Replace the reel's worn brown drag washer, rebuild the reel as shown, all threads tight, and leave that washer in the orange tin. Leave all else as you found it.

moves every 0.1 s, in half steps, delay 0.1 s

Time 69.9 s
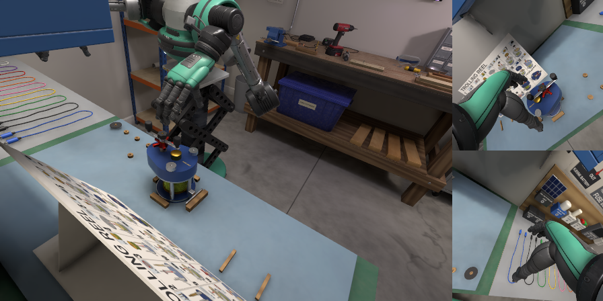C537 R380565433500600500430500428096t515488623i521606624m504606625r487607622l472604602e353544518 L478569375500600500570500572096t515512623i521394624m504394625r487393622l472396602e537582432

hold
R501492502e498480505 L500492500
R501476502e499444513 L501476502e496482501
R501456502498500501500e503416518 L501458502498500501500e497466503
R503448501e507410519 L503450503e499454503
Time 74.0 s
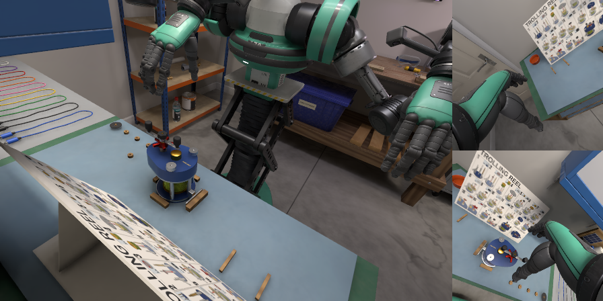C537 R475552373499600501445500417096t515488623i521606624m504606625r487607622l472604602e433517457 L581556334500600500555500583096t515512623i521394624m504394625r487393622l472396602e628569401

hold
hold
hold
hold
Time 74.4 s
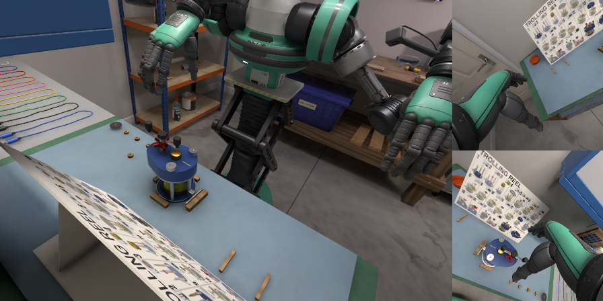C537 R475552373499600501445500417096t515488623i521606624m504606625r487607622l472604602e433517457 L581556334500600500555500583096t515512623i521394624m504394625r487393622l472396602e628569401

hold
hold
R505502502500500496500
R512506504500500489500
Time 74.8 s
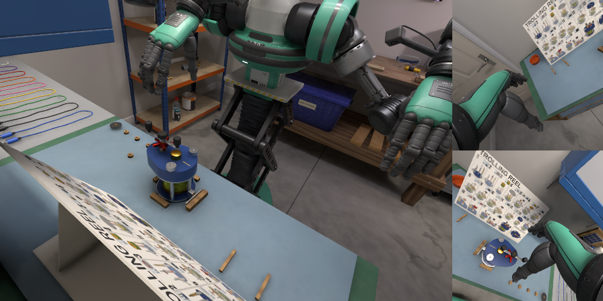C537 R475552373499600501445500417096t515488623i521606624m504606625r487607622l472604602e433517457 L581556334500600500555500583096t515512623i521394624m504394625r487393622l472396602e628569401

R520510507502500482500e494506507
R528514511502500473500e493504509
R536514514504500466500e489504515
R543514517505502459500e489506515
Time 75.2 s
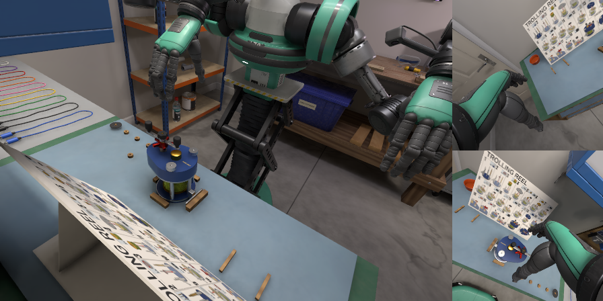C537 R480555375515599502445510417096t515488623i521606624m504606625r487607622l472604602e432518459 L581556334500600500555500583096t515512623i521394624m504394625r487393622l472396602e628569401

R551512521506504450500e485510521
R559504524508508443500e484514524
R564494526511510435500e482516526
R567482529513514428500e484516526
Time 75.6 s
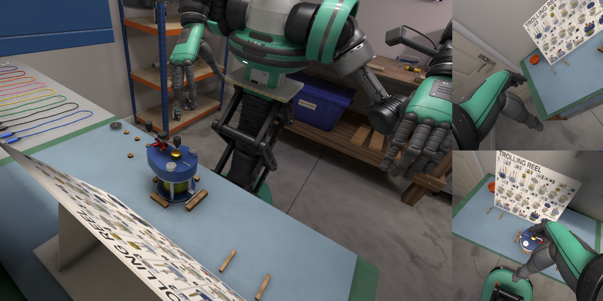C537 R494556380551586505450534420096t515488623i521606624m504606625r487607622l472604602e429520463 L581556334500600500555500583096t515512623i521394624m504394625r487393622l472396602e628569401

R566468530517518422500e482516531
R560452528519524417500e482516535
R552436522524528413500e479518540
R539424517530532407500e483520539
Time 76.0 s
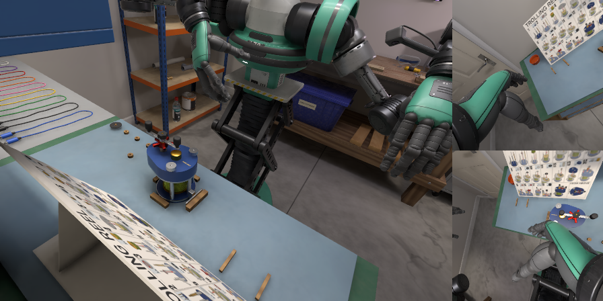C537 R509547386590543502469568433096t515488623i521606624m504606625r487607622l472604602e425524469 L581556334500600500555500583096t515512623i521394624m504394625r487393622l472396602e628569401

R518412508535536404500e483520543
R497408499540538400500e483520545
R474408489544542399500e484520547
R448414478550544398500e487520548
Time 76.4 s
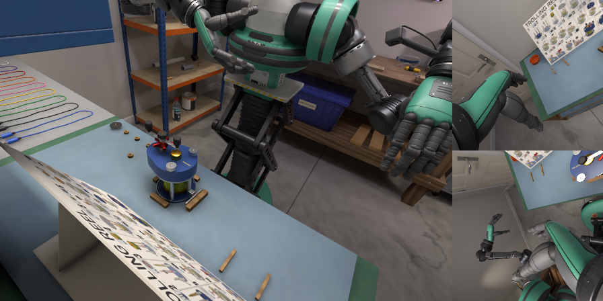C537 R513529386597485483506589455096t515488623i521606624m504606625r487607622l472604602e422527478 L581556334500600500555500583096t515512623i521394624m504394625r487393622l472396602e628569401

R424426472554546397500e489518549
R405446467558548395500e491514549
R388468462563548393500e492514546
R379488462565550393500e495510541
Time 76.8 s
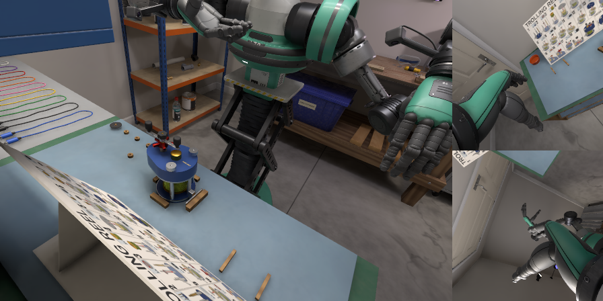C537 R497511379553441438560577479096t515488623i521606624m504606625r487607622l472604602e419530488 L581556334500600500555500583096t515512623i521394624m504394625r487393622l472396602e628569401

R375512468568550389500e496506538
R379534477569550387500
R390550488568550385500
R408560502565550386500
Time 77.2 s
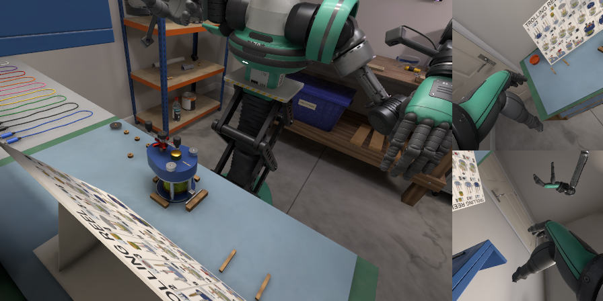C537 R465516370475478406595513472096t515488623i521606624m504606625r487607622l472604602e418531496 L581556334500600500555500583096t515512623i521394624m504394625r487393622l472396602e628569401

R427568516561550392500e499494513
R446568528555550401500e499488509
R465564537551550407500e500488504
R482560546548550414500e500488500
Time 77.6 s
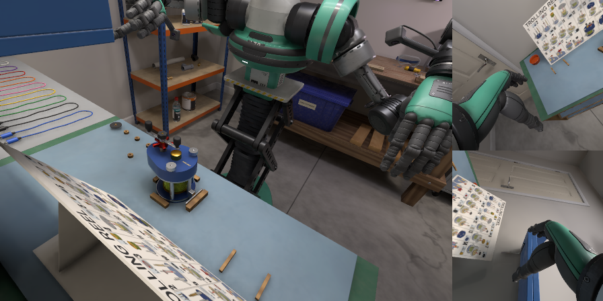C537 R451531373452540422573470439096t515488623i521606624m504606625r487607622l472604602e418529499 L581556334500600500555500583096t515512623i521394624m504394625r487393622l472396602e628569401

R492554550545550424500e499488498
R500546554541548434500e499490498
R507538555538544444500e499490498
R509532555535540452500e500490500
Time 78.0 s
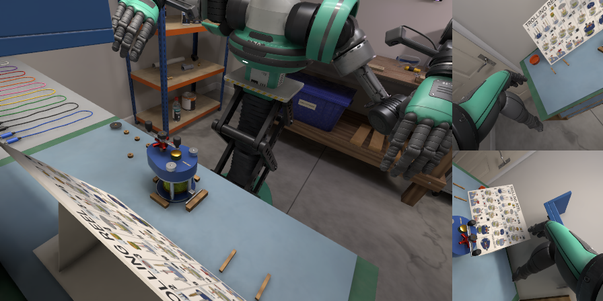C537 R449546387471588463519468407096t515488623i521606624m504606625r487607622l472604602e418527500 L581556334500600500555500583096t515512623i521394624m504394625r487393622l472396602e628568401

R509524550531536460500
R509520546528532467500
R512516541525528475500
R511510532520522481500
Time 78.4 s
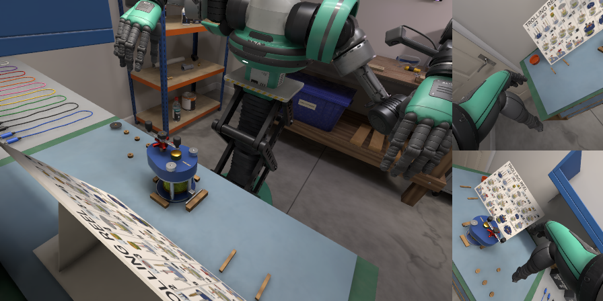C537 R452552399492599490487489401096t515488623i521606624m504606625r487607622l472604602e418526500 L581556334500600500555500583096t515512623i521394624m504394625r487393622l472396602e628568401

R507506523515516488500
R504502516510510492500
hold
R499500503
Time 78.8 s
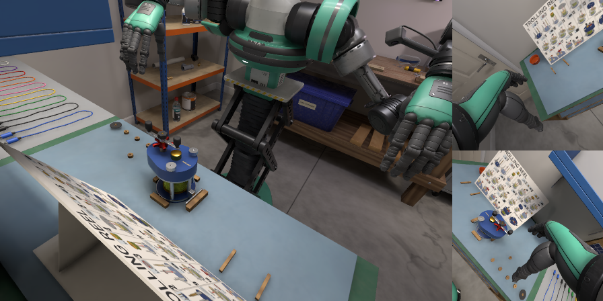C537 R454553404500600500476500403096t515488623i521606624m504606625r487607622l472604602e418525499 L581556334500600500555500583096t515512623i521394624m504394625r487393622l472396602e628568401

hold
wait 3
Ri501500500r500493501l500499501
Ri502500500m501500500r500467498l502482507
Rm502500500r502439474l505451500
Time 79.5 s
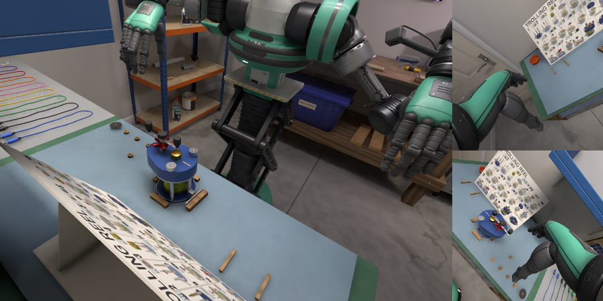C537 R454553404500600500476500403096t515488623i522606624m504606625r487601622l472603603e418525500 L581556334500600500555500583096t515512623i521394624m504394625r487393622l472396602e628568401

Ri502500500r502447453l507438474
Rr504472453l505459454
Rr502494474l503487460
Rr500499492l500500481
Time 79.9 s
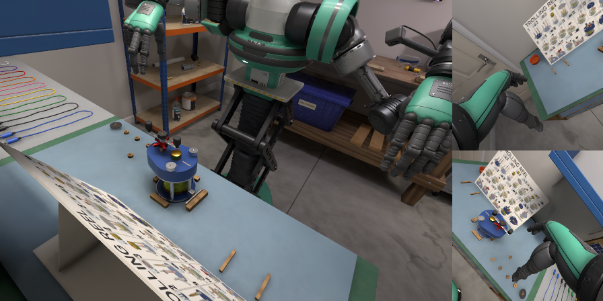C537 R454553404500600500476500403096t515488623i524605624m506606625r490540574l478538571e418525500 L581556334500600500555500583096t515512623i521394624m504394625r487393622l472396602e628568401

Rr500500495l500501494
R503500497500498500500t500505501i500492501m500495500
R504500490500492500500t500510501i500486501m500489500
R507500480500484500500t500511501i500486500m500488500
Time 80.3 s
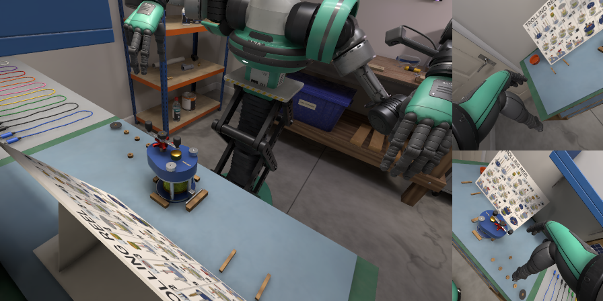C537 R454553403500600500478500403095t515491624i524600625m506603625r490540567l478539560e418525499 L581556334500600500555500583096t515512623i521394624m504394625r487393622l472396602e628568401

R511498474499478498500t500513500i500489500m500488500
R513498467499472498500t500512500i500488500m500488500
R515500462500468500500t500512500i500487500m500488500
R517502457500464500500t500513500i500488500m500488500
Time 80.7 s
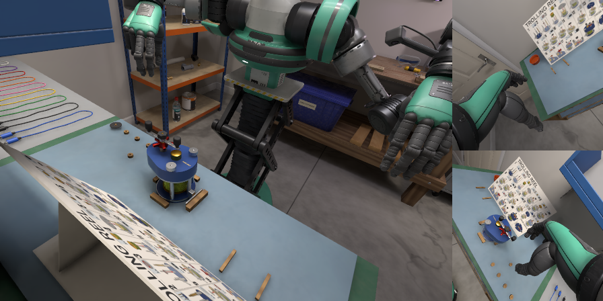C537 R456553397500600500495500400063t515507624i524582625m506587625r490540567l478539560e418526495 L581556334500600500555500583096t515512623i521394624m504394625r487393622l472396602e628568401

R520502453497460499500t500511500i500490500m500488500
R518504454497458499500t500510500i500495500m500489500e507504458
R517508457497458499500t500504500i500497500m501495500e509504458
R516512459497458499500t500503500m501497500
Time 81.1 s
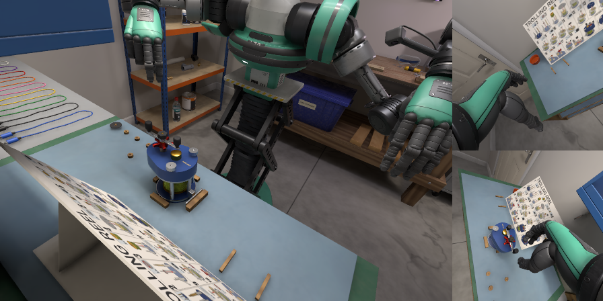C537 R460554387501600500525499403036t515520624i524571625m506572625r490540567l478539560e419527486 L581556334500600500555500583096t515512623i521394624m504394625r487393622l472396602e628569401

R515516462497458499500t499500500m500499500
R513522467499458498500t500508499i499495499m500495499r500501499l501500499
R512528471500458500500t500501500i500499500m500499500l501500500
R511532474498458501500t501507499i500497499m500497499r500500499
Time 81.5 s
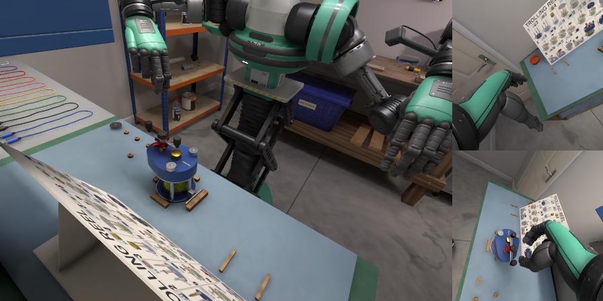C537 R463558379502600500554499416028t515525624i523568625m506569625r490540566l479539559e422531477 L581556334500600500555500583096t515512623i521394624m504394625r487393622l472396602e628569401

R510536477497458499500t500499500i500502500m500502500r500500501
R507540480497458499500
R506544483499458498500
R504544488500460500500
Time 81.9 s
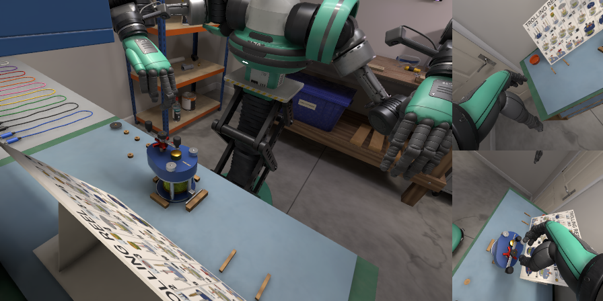C537 R465566374502600499577498436030t515525624i523569625m507570625r490540567l479539560e426535468 L581556334500600500555500583096t515512623i521394624m504394625r487393622l472396602e628569401

R503544492498464501500
R504538494498470501500r500500499
R502532495500474500500e517506478
R502524495500480500500e514500481
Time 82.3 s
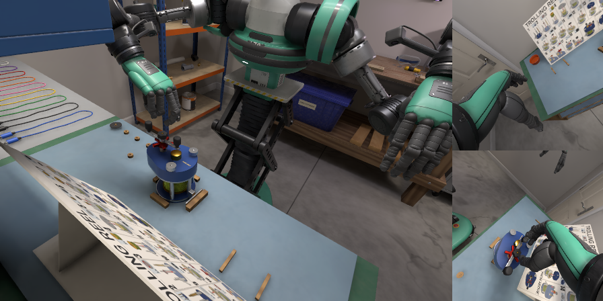C537 R466574372503600499590497456030t515524624i523569625m507570625r490540566l479539560e431540462 L581556334500600500555500583096t515512623i521394624m504394625r487393622l472396602e628569401

R500518496500486500500
R501512497500490500500
hold
R501500502
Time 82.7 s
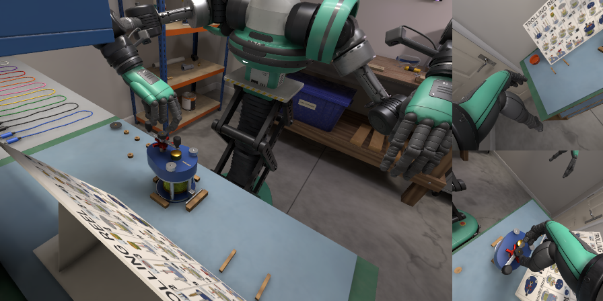C537 R466579371503600499594497467030t515524624i523569625m507570625r490540566l479539560e434540458 L581556334500600500555500583096t515512623i521394624m504394625r487393622l472396602e628569401

hold
hold
R497500499500516500500
R497500497500536500500
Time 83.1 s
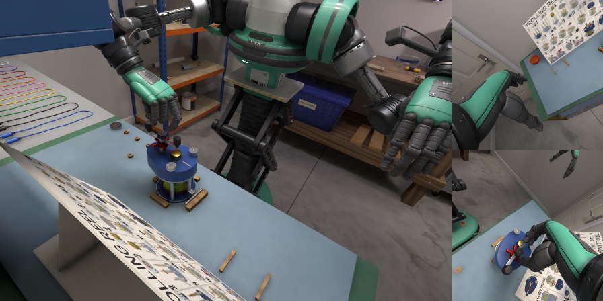C537 R466579372503600499594497467030t515524624i523569625m507570625r490540566l479539560e434540458 L581556334500600500555500583096t515512623i521394624m504394625r487393622l472396602e628569401

R495502498500556500500
R495502498498568501500
R494502496498576501500
R496502495500580500500e476482537
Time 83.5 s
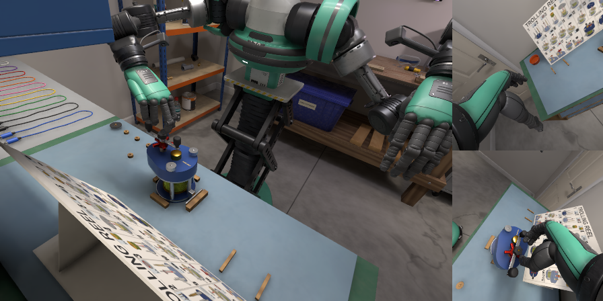C537 R465579371502600498576497435030t515524624i523569625m506570625r490540566l479539560e429541466 L581556334500600500555500583096t515512623i521394624m504394625r487393622l472396602e628569401

R496502495500582500500
R496502495500582500500
R494500496498582501500
R494502496498582501500
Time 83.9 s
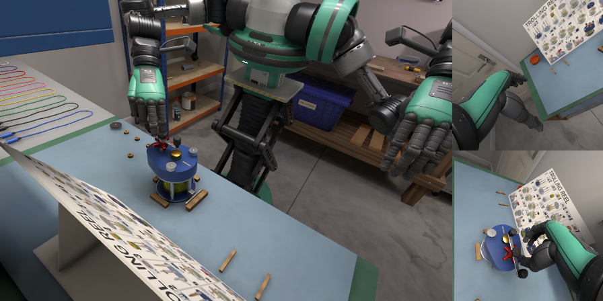C537 R464580370501600498526498404030t515524624i523569625m506570625r490540566l479539560e425538472 L581556334500600500555500583096t515512623i521394624m504394625r487393622l472396602e628569401

R496502495500582500500
R495502493501582502500
R496502495501576502500
R496502495501570502500e528498452
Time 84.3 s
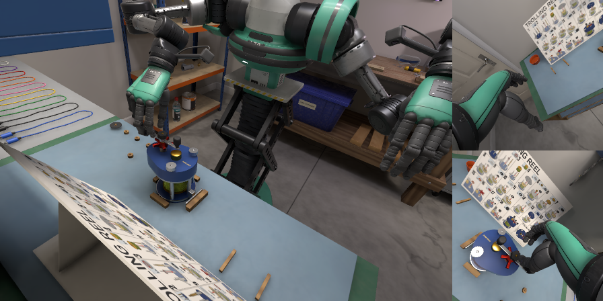C537 R463580369499600497461497408030t515524624i523569625m506570625r490540566l479539560e427538467 L581556334500600500555500583096t515512623i521394624m504394625r487393622l472396602e628569401

R497502497503554501500
R499500498503538501500
R500500500500520500500
hold
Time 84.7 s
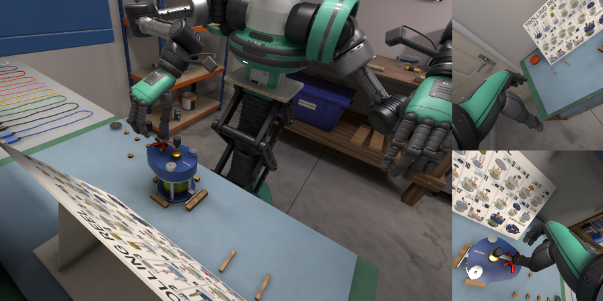C537 R462581368498600498432497427030t515524624i523569625m506570625r490540566l479539560e432538459 L581556334500600500555500583096t515512623i521394624m504394625r487393622l472396602e628569401

hold
R501500502503500501500
hold
hold
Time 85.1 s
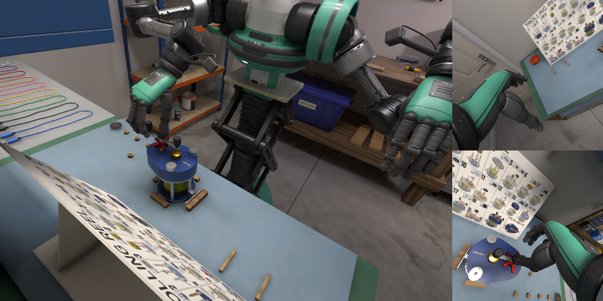C537 R462581368498600498431497428030t515524624i523569625m506570625r490540566l479539560e433538458 L581556334500600500555500583096t515512623i521394624m504394625r487393622l472396602e628569401

hold
R498500501
R497500499
hold
R499500498
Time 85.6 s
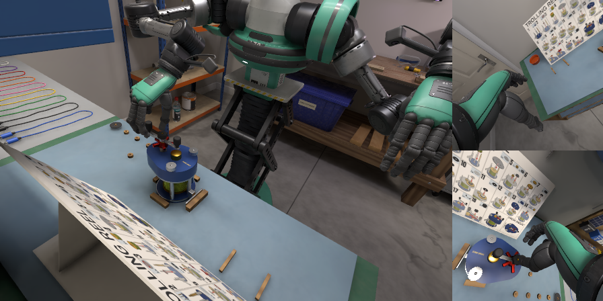C537 R462581368498600498431497428030t515524624i523569625m506570625r490540566l479539560e433538458 L581556334500600500555500583096t515512623i521394624m504394625r487393622l472396602e628569401

hold
R500502500
R500504500
hold
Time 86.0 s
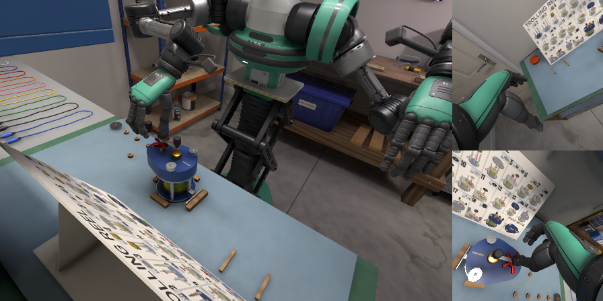C537 R462581368498600498431497428030t515524624i523569625m506570625r490540566l479539560e433538458 L581556334500600500555500583096t515512623i521394624m504394625r487393622l472396602e628569401

R500502500
R501504502
hold
R498502501
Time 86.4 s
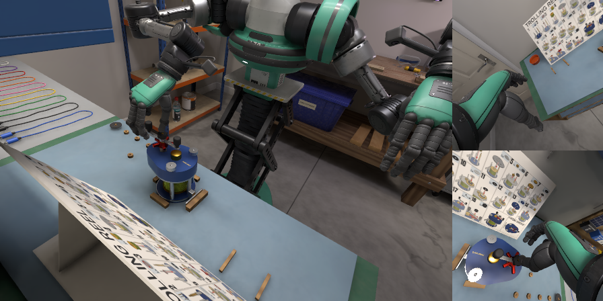C537 R462582368498600498431497428030t515524624i523569625m506570625r490540566l479539560e433539458 L581556334500600500555500583096t515512623i521394624m504394625r487393622l472396602e628569401

R500502500
R500504500
R500504500
R500504500
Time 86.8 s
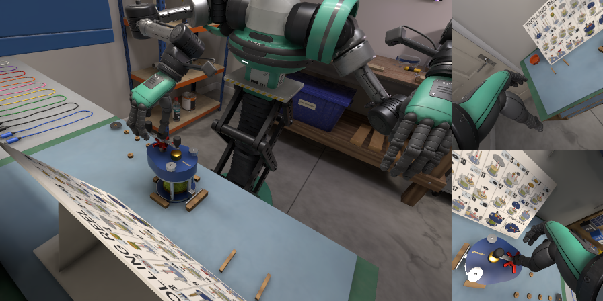C537 R462583368498600498431497428031t515524624i523569625m506570625r490540566l479539560e433539458 L581556334500600500555500583096t515512623i521394624m504394625r487393622l472396602e628569401

R500500500
Rt500499501
hold
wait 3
R506498504
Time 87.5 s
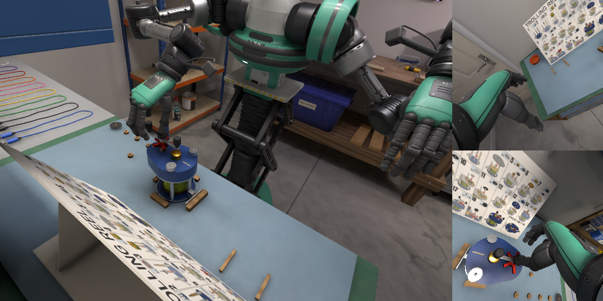C537 R462583368498600498431497428030t515524625i523569625m506570625r490540566l479539560e433539458 L581556334500600500555500583096t515512623i521394624m504394625r487393622l472396602e628569401

R511494511
R518496519
R524502523497500499500t500501499i500499500m500499500
R517510517
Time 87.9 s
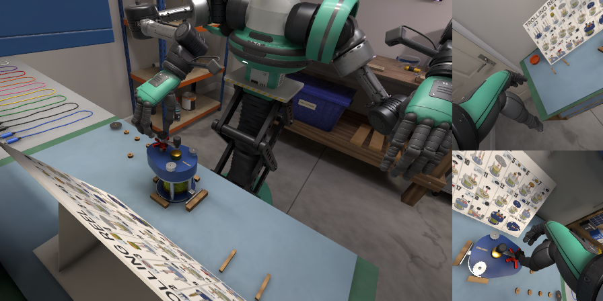C537 R465582370498600498431497428031t515524625i523569625m506570625r490540566l479539560e433539459 L581556334500600500555500583096t515512623i521394624m504394625r487393622l472396602e628569401

R507516508t500501500
R501512504
hold
R500500500
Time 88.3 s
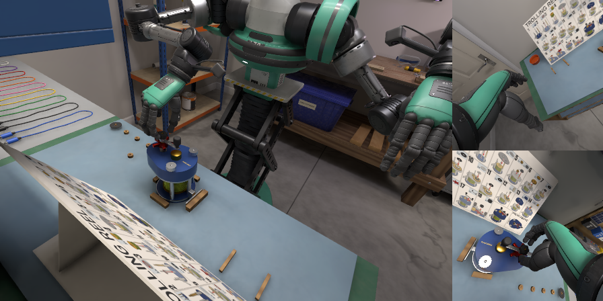C537 R467585372498600497431497428029t515525625i523569625m506569625r490540566l479539560e433541460 L581556334500600500555500583096t515512623i521394624m504394625r487393622l472396602e628569401

hold
R500500500
R500504500
R500508500t500504500i500499501m500498501
R500508500t500506500i500493501m500496501
R500504500503500501500t500506500i500496500m500495500
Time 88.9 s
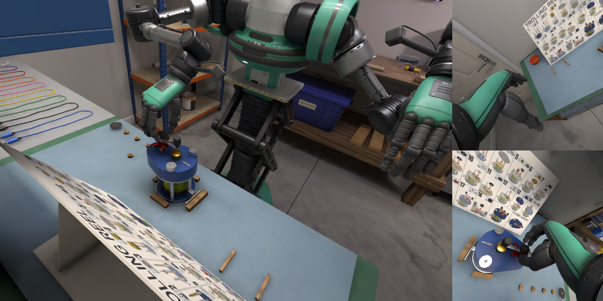C537 R467586372498600497431497428028t515526625i523568625m506569625r490540566l479539560e433542460 L581556334500600500555500583096t515512623i521394624m504394625r487393622l472396602e628569401

R500502500t500505500i500494500m500494500
R500500500500494500500t500502499i500497499m500498499
R498500501500462500500t500506498i500496499m500498499r500500499l500500499
R498500501500428500500t501511497i499495498m500496498r500500497l500500497e464488551
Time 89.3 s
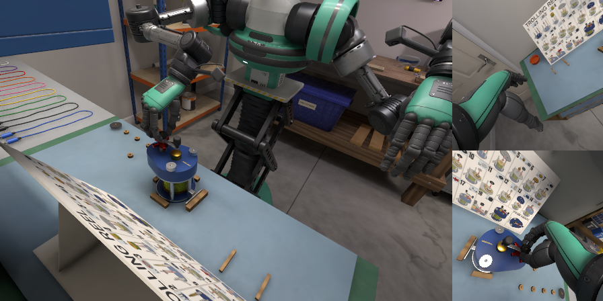C537 R467586372498600498431497428017t515531625i523562626m506564626r490540566l479539560e433542460 L581556334500600500555500583096t515512623i521394624m504394625r487393622l472396602e628569401

R497498503500412500500t501513496i499495498m500495498
R497498503499410498500r500500497l501500497
R496498501499408498500t498512496i499493498r500500497
R496498501499408498500t497511497m499495498r500500497l500500498
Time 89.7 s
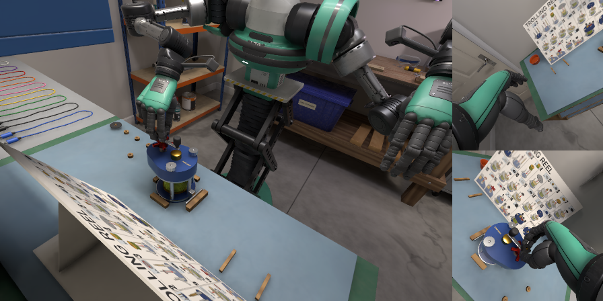C537 R467586373499600498483498401014t518533624i523562625m507563625r490540563l479539557e426540470 L581556334500600500555500583096t515512623i521394624m504394625r487393622l472396602e628569401

R496498501499408498500t497510497r500500497l500500498
R496498500499408498500
R496498500499408498500r500501497l500501498
R497496499499408496500
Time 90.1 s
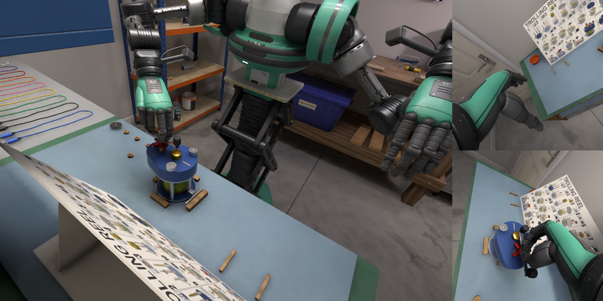C537 R466586373500600498541498409014t516533624i523561625m506563625r491540560l479540554e425540473 L581556334500600500555501583096t515512623i521394624m504394625r487393622l472396602e628569401

R498498501499408496500e532506444
R500496500499408498500r499501499l500501498
R502496499500408500500
R502496499502414499500
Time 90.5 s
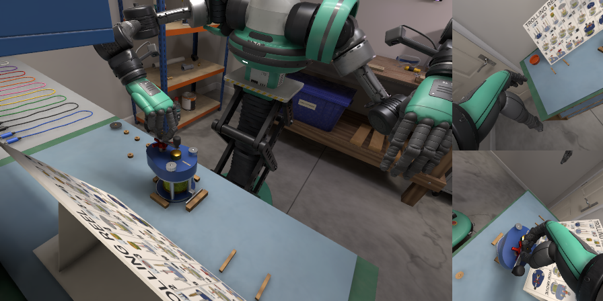C537 R466586373502600498592497462014t515533624i523561625m506563625r490541557l479541552e431541462 L581556334500600500555500583096t515512623i521394624m504394625r487393622l472396602e628568401

R503496501501446497500r500501499
R504496500500478500500
R504496500500494500500
hold
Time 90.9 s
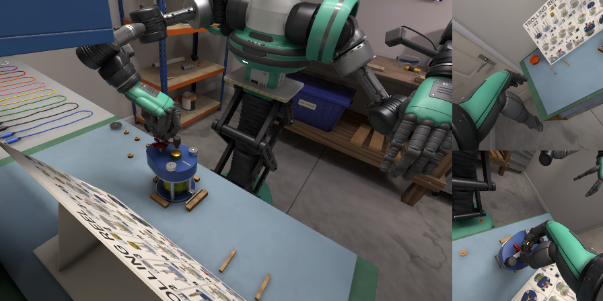C537 R465586373503600499600497501014t515532624i523560625m506562625r490542556l478541551e440540451 L581556334500600500555500583096t515512623i521394624m504394625r487393622l472396602e628569401

Rt499512496i500496499m501496498r500501500
Rt499509497i500497499m501497499
Rt500503500i500499500m500499500r499500500
Rt500499500i499501500m499500500r500499500
